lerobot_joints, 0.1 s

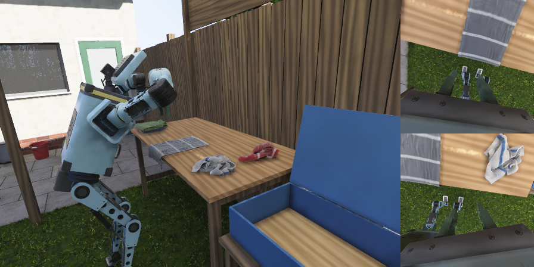R joints 151 56 -92 130 119 -97 57, 342 -222 533, 9 0 -100, 33 -94 3, 46. L joints 138 49 -82 128 113 -100 81, 362 190 516, 9 0 -100, -1 -100 0, 47. Torso joints 421. Base. Camera -132 -1436 776, 48 83 -28, 86 -51 -6
{"right_j1.pos": 151.4, "right_j2.pos": 55.7, "right_j3.pos": -91.6, "right_j4.pos": 130.5, "right_j5.pos": 119.3, "right_j6.pos": -96.9, "right_j7.pos": 56.9, "right_grip.pos": 42, "left_j1.pos": 138.4, "left_j2.pos": 49.0, "left_j3.pos": -81.6, "left_j4.pos": 128.3, "left_j5.pos": 113.0, "left_j6.pos": -99.6, "left_j7.pos": 81.2, "left_grip.pos": 42, "t1.pos": 420.9, "forward.pos": 0.0, "left.pos": 0.0, "turn_left.pos": 0.0}

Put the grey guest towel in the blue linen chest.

{"right_j1.pos": 151.4, "right_j2.pos": 55.8, "right_j3.pos": -91.6, "right_j4.pos": 130.5, "right_j5.pos": 119.3, "right_j6.pos": -96.9, "right_j7.pos": 56.9, "right_grip.pos": 42, "left_j1.pos": 138.4, "left_j2.pos": 49.0, "left_j3.pos": -81.6, "left_j4.pos": 128.2, "left_j5.pos": 113.0, "left_j6.pos": -99.6, "left_j7.pos": 81.3, "left_grip.pos": 42, "t1.pos": 420.9, "forward.pos": -2.9, "left.pos": 21.0, "turn_left.pos": 0.0}
